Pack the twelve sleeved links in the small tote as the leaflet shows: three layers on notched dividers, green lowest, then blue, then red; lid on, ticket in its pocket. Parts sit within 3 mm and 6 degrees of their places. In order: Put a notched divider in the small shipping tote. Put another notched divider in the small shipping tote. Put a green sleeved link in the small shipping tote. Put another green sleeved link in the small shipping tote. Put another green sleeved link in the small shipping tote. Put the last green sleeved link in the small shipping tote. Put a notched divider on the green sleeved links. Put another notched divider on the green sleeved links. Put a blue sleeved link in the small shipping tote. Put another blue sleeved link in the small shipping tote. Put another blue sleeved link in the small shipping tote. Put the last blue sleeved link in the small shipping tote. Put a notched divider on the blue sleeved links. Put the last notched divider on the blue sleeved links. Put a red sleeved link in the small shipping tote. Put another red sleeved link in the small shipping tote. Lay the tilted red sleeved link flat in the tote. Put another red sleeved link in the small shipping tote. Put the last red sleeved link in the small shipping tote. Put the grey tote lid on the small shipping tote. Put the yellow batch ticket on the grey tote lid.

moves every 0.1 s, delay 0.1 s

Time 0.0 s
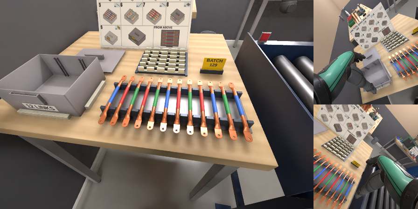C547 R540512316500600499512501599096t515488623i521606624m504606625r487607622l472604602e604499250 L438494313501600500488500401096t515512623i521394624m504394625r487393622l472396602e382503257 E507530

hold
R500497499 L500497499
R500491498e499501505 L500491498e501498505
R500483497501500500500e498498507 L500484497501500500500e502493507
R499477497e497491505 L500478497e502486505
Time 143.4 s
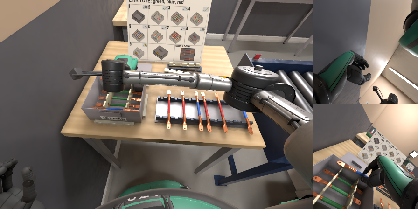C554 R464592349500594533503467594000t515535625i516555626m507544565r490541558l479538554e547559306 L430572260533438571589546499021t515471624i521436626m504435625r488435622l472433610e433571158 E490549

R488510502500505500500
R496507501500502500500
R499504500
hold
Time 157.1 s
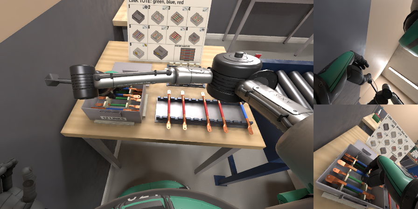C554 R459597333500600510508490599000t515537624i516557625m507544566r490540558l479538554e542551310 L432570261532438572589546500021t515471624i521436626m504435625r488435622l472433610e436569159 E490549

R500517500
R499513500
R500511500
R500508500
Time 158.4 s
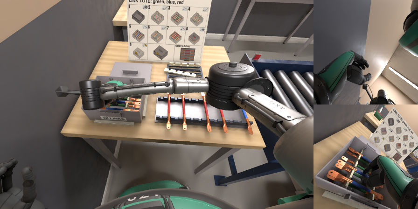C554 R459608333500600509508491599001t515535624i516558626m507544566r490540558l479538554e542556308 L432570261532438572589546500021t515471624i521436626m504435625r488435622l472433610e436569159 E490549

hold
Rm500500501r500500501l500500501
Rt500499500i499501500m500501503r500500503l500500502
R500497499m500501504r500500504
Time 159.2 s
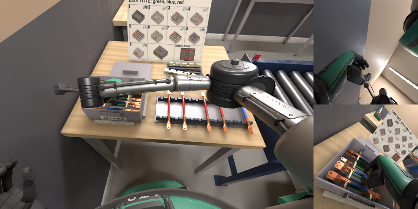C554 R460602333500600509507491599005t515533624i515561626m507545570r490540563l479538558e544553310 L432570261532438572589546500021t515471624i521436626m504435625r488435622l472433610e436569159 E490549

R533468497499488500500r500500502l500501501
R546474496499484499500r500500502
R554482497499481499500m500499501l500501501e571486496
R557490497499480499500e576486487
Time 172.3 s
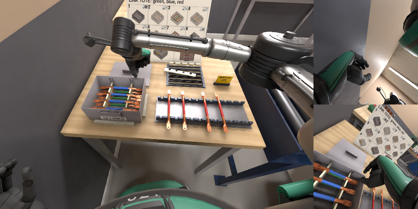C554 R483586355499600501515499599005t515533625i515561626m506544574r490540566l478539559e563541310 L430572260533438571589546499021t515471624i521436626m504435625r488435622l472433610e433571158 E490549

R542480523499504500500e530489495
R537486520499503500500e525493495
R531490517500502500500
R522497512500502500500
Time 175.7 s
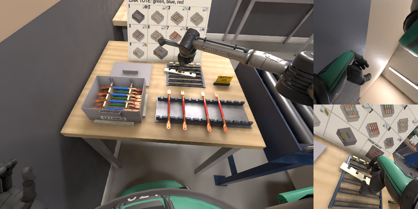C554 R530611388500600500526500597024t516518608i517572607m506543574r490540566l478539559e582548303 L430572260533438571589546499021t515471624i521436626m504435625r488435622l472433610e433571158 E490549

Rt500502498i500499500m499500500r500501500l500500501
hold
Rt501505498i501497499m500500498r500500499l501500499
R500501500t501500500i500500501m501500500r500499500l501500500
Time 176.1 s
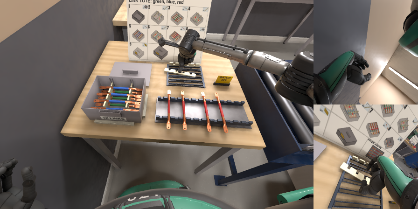C554 R530611388500600500526500597021t516521606i517571607m506543574r490541566l478539560e582549303 L430572260533438571589546499021t515471624i521436626m504435625r488435622l472433610e433571158 E490549

R500503500t501501500i500501500
R500505500r500500501l500500501
R501506500t500501500m500500501
R501506501
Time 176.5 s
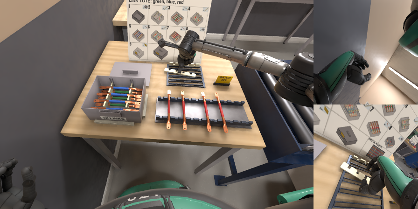C554 R530613388500600500526500597020t517522606i517571607m507543574r490540566l479539560e582549303 L430572260533438571589546499021t515471624i521436626m504435625r488435622l472433610e433571158 E490549

R500506501
R499506500
R500506500
R500506500
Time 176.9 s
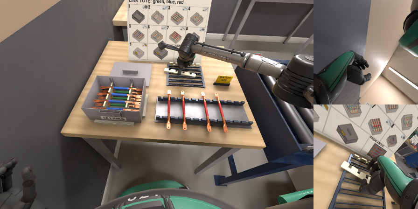C554 R530615388500600500526500597020t517522606i517571607m507543574r490540566l479539560e581550303 L430572260533438571589546499021t515471624i521436626m504435625r488435622l472433610e433571158 E490549

R500506500
R500506499
R500506500
R500506500e498499501
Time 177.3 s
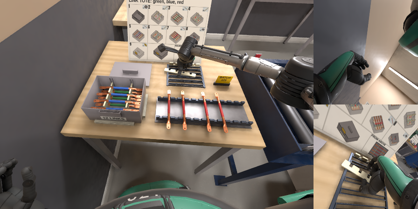C554 R530618388500600500526500597020t517522606i517571607m507543574r490540566l479539560e581552303 L430572260533438571589546499021t515471624i521436626m504435625r488435622l472433610e433571158 E490549

R500506500
R500505500
R500505500
R500503500
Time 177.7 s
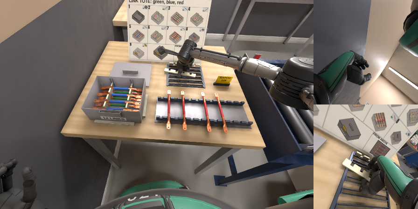C554 R530619391500600500525500597020t517522606i517571607m507543574r490540566l479539560e581550306 L432570261532438572589546500021t515471624i521436626m504435625r488435622l472433610e436570159 E490549

hold
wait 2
Rt500504500i500496500
Rt500505500i500495500
hold
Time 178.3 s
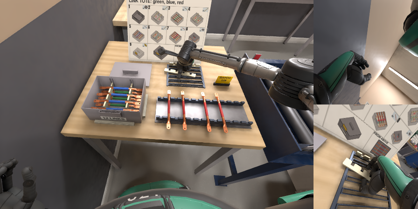C554 R530619391500600500525500597018t517524606i517570607m507543574r490540566l479539560e581550306 L432570261532438572589546500021t515471624i521436626m504435625r488435622l472433610e436570159 E490549

Ri500495500
R500500500i500495500
Rt501501500i501495500
Rt501503500i501495500
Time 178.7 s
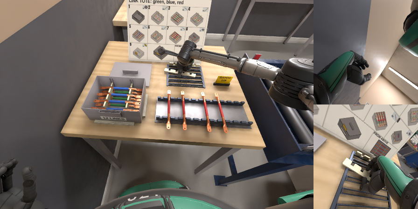C554 R530619391500600500525500597011t517527606i518564608m507543574r490540566l479539560e581550306 L432570261532438572589546500021t515471624i521436626m504435625r488435622l472433610e436569159 E490549

Rt500499500i500499500
Rt500502499i500498499m500500498r500500498l500500499
Rt500503498i500497498m500500497r500500497l501500497
Rt500505498i500496498m500500497
Rt500504499i501495498m500500497r500500497
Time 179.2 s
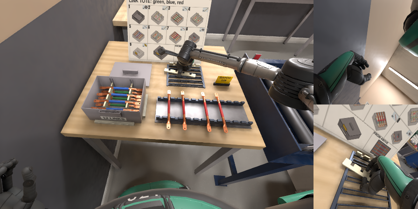C554 R530619391500600500525500597010t517528606i518563608m507543572r490540564l479539558e581550306 L432570261532438572589546500021t515471624i521436626m504435625r488435622l472433610e436570159 E490549

Rm500500497r500500497l501500497
Rm500500497
Rm500500497r500500497
Rm500500497l500501498
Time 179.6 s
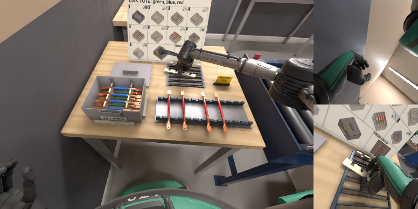C554 R530619391500600500525500597010t518529607i518563608m507543568r490540561l480539555e581550306 L432570261532438572589546500021t515471624i521436626m504435625r488435622l472433610e436570160 E490549

hold
Rm500501498r500501498
hold
Rm500501498l500501499
hold
Rr499501499
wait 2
Rt500502499i501495498r500501500
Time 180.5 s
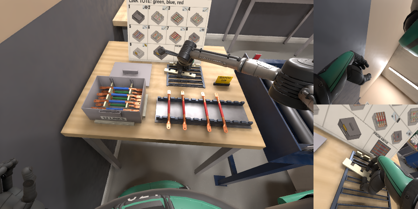C554 R530619391500600500525500597010t518529607i518563608m507545564r490542558l479541552e581550306 L432570261532438572589546500021t515471624i521436626m504435625r488435622l472433610e436570160 E490549

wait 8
R500497500
R500493500
R500489501
R500488500
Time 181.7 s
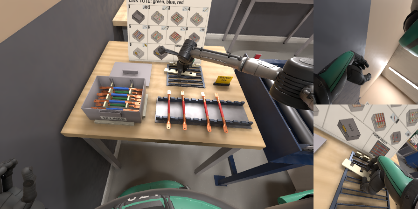C554 R530617391500600500525500597010t518529607i518563608m507545564r490542558l479541552e581550306 L432570261532438572589546500021t515471624i521436626m504435625r488435622l472433610e436569159 E490549

R500486500
R500485500
R500489500
hold
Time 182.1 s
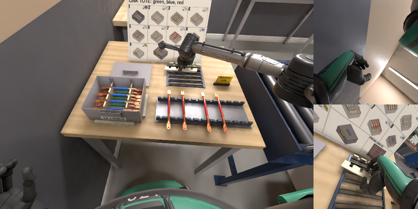C554 R530612391500600500525500597010t518529607i518563608m507545564r490542558l479541552e583548306 L432570261532438572589546500021t515471624i521436626m504435625r488435622l472433610e436569159 E490549

hold
hold
R499495500
R498489498499499501500
R493480493499497501500
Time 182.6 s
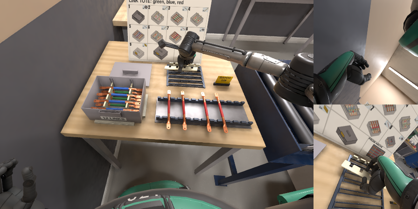C554 R529610391500600500525500597010t518529607i518563608m507545564r490542558l479541552e583548306 L432570261532438572589546500021t515471624i521436626m504435625r488435622l472433610e436569159 E490549

R488474486499494501500
R479472478499490502500e511488498
R475475473498487502500
R471480469497485502500
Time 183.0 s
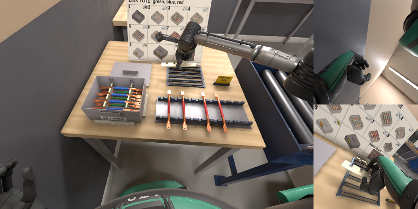C554 R522600383498600498512502599010t518529607i518563608m507545564r490542558l479541552e587543305 L432570261532438572589546500021t515471624i521436626m504435625r488435622l472433610e436570159 E490549

R470482468497484502500
R469486467497484503500
R469488467497484503500
R468490467497484503500e499496501
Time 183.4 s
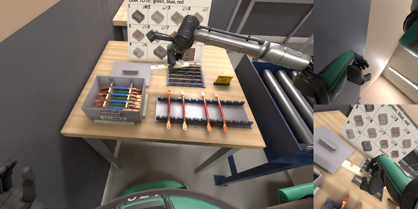C554 R510595367495600494492505600010t518529607i518563608m507545564r490542558l479541552e588544301 L430572260533438571589546499021t515471624i521436626m504435625r488435622l472433610e433571158 E490549

R467491466497484502500
R467491466497484502500
R468492466497484503500
R468493466497484503500
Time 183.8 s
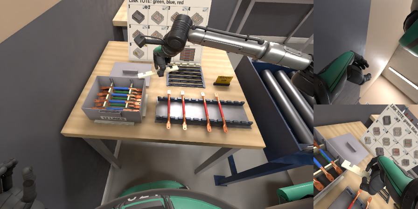C554 R497590355494599489469508595010t518529607i518563608m507545564r490542558l479541552e588541305 L432570261532438572589546500021t515471624i521436626m504435625r488435622l472433610e436570159 E490549

R467494465497484503500
R467495465497484502500e489499506
R467497466497484502500
R467499466497484502500
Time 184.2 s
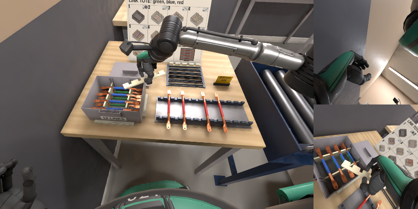C554 R485588341494599484448510585010t518529607i518563608m507545564r490542558l479541552e583541307 L432570261532438572589546500021t515471624i521436626m504435625r488435622l472433610e436569159 E490549

R469503467497485503500
R475508473498488502500
R481512480499491501500
R488513488499494501500
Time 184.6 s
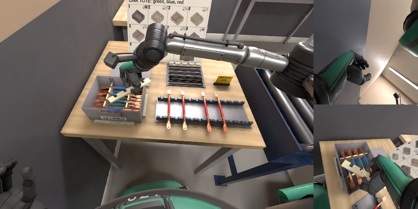C554 R473592328495598481435511575010t518529607i518563608m507545564r490542558l479541552e577546306 L430572260533438571589546499021t515471624i521436626m504435625r488435622l472433610e433571158 E490549

R495510495
R499505499
R500502500
hold
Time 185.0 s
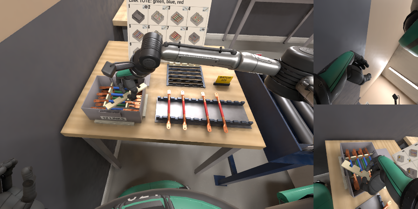C554 R472595327494598480433511573010t518529607i518563608m507545564r490542558l479541552e576547306 L430572260533438571589546499021t515471624i521436626m504435625r488435622l472433610e433571158 E490549

hold
hold
R500503499501500501500
R500506499502500502500
R500509498503500502500
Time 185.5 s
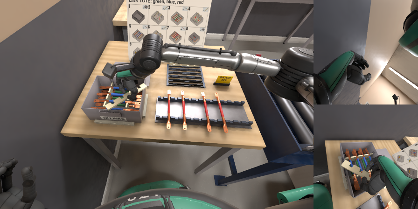C554 R472596326493598481433510573010t518529607i518563608m507545564r490542558l479541552e576548305 L430572260533438571589546499021t515471624i521436626m504435625r488435622l472433610e433571158 E490549

R501510499504501501500
R501510499503501501500
R500507499e501500499
R500504500
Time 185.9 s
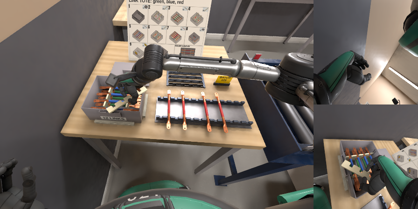C554 R472600326491598485433506574010t518529607i518563608m507545564r490542558l479541552e578550304 L430572260533438571589546499021t515471624i521436626m504435625r488435622l472433610e433571158 E490549

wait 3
Rt500501499i500498499
Rt499500500i500499500
Rt500499500i500501500
Rt500498500i500502500
Rt500497500i500503500
Rt500496500i500505500m500500502r500500501l500500501
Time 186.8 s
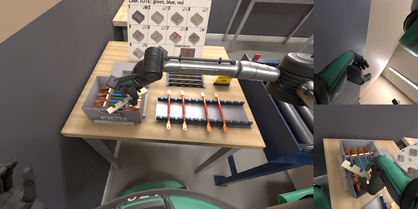C554 R473599328492598485432506574013t518527607i518565608m507545564r490542558l479541552e579548307 L432570261532438572589546500021t515471624i521436626m504435625r488435622l472433610e436570160 E490549

Rt499495500i499507500m500499505r500500503l500499502
Rm500499507r500499504l501497503
Rm500499507r500500504l500499505
Rt500500499r500500503
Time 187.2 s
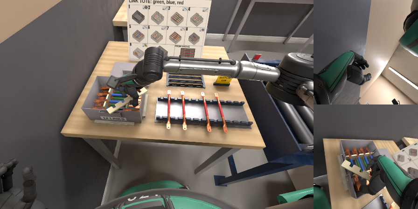C554 R473599328492598485432506574020t517522607i517572608m507543571r490541562l479539556e579548307 L432570261532438572589546500021t515471624i521436626m504435625r488435622l472433610e436570159 E490549

Rm500500503r500500502l500500503
Rr500500502l500500502
hold
Rr500500502
Rr500499501
hold
Rr500499501
R500499500
R500494500
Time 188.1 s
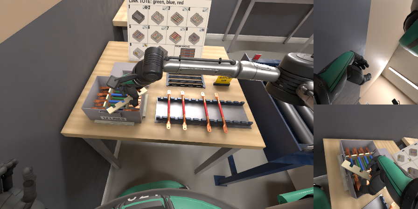C554 R473599328492598485432506574020t517522606i517572608m507543574r490540566l478539559e579548307 L432570261532438572589546500021t515471624i521436626m504435625r488435622l472433610e436570160 E490549

R500489500
R500480500
R500474500
R500469500
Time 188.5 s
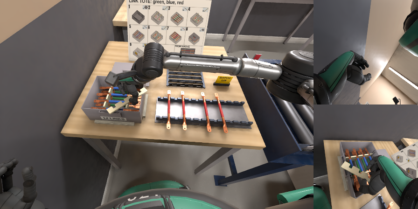C554 R473593328491598485433506574020t517522606i517572608m507543574r490540566l478539559e579546308 L432570261532438572589546500021t515471624i521436626m504435625r488435622l472433610e436570159 E490549

R500470499
R500476500
R500484500
hold
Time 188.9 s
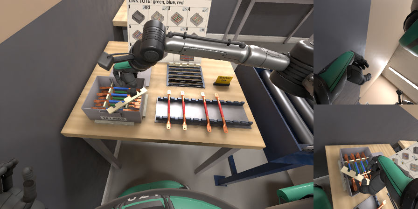C554 R473583328491598485432506574020t517522606i517572608m507543574r490540566l478539559e578542309 L432570261532438572589546500021t515471624i521436626m504435625r488435622l472433610e436570160 E490549

R500497500
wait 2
Rt500499501i500501502m499500501
Rt501495509i500508510m499501512
Rt501483516i501521516m498513534
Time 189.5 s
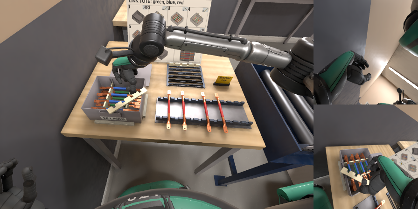C554 R473582328492598485432506573021t517522607i517573609m506543574r490540566l478539559e578542309 L432570261532438572589546500021t515471624i521436626m504435625r488435622l472433610e436570160 E490549

Rt501472516i504527514m499544548
Rt497471508i506524506m501558538
Rt499482502i506512501m502550518
Rt498493499i504505499m502526502
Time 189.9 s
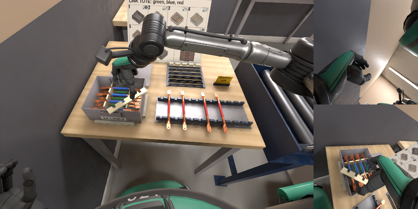C554 R473582328492598485432506573089t517492624i521603625m505590625r490540566l478539559e578542309 L432570261532438572589546500021t515471624i521436626m504435625r488435622l472433610e436570160 E490549

Rt499498499m500510499
hold
R500497500t499505501i500492501m500494500
R500493500499500499500t500511501i500486501m500488500
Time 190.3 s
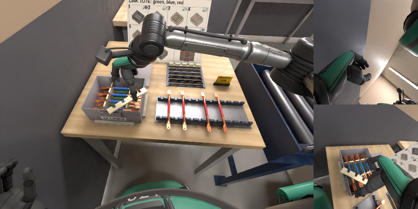C554 R473582328492598485432506573096t515489623i524606624m506606625r490540566l478539559e578542309 L432570261532438572589546500021t515471624i521436626m504435625r488435622l472433610e436570160 E490549

R499490502497499497500t500517501i500486500m500488500
R497491504495499494500i500489500m500488500
R494495506492499490500t500512500i500488500m500488500e477487509
R493500507490499487500t500512500i500487500m500488500
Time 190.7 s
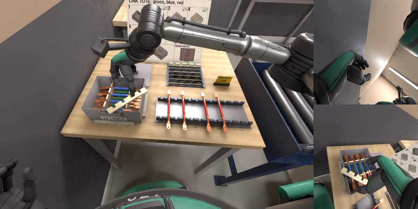C554 R472578329497598480432513572069t515505624i524589625m506591625r490540566l478539559e573538311 L432570261532438572589546500021t515471624i521436626m504435625r488435622l472433610e436570160 E490549

R492505507489499485500t500514500i500488500m500488500
R492508507489498485500t500511500i500488500m500488500
R492511507488498485500t500510500i500490500m500488500
R493512508488499485500t500507500i500495500m500493500
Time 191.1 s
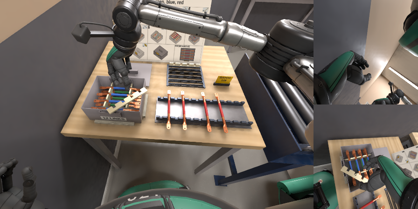C554 R470580331517592465436537567040t515519624i524573625m506576625r490540566l478539559e558535314 L432570261532438572589546500021t515471624i521436626m504435625r488435622l472433610e436569159 E490549

R493513508489499485500t500502500i500497500m500495500
R493514507489499485500t500503500m500497500
R494515505489498486500i500497500r500500499l501500500
R495515504490499487500t500501500i500499500r499500500
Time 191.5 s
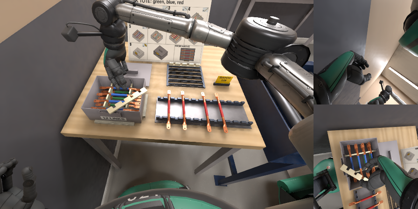C554 R468585333534581453444558559030t515524624i524569625m506569625r490540566l478539559e545535313 L432570261532438572589546500021t515471624i521436626m504435625r488435622l472433610e436569159 E490549

R497515503491499488500t500502500i500498500m500498500r499500500
R499514501493499490500t500501500i500501500m501500500r500500501
R502512498495499493500m501500500
R503508497m500501500
